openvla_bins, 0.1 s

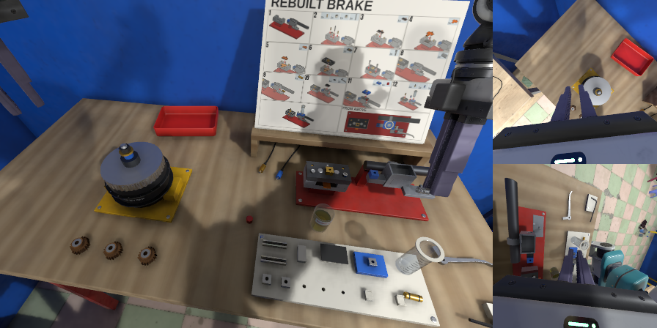R 315 37 381, -7 94 35, -13 34 -93, 9. L -341 -97 351, -18 51 84, 71 -53 47, 20. Base. Head 0 48. Camera 482, 0 -67 -74

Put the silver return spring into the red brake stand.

137 124 136 128 128 128 0 128 128 128 128 128 128 39 128 128 128 128 128
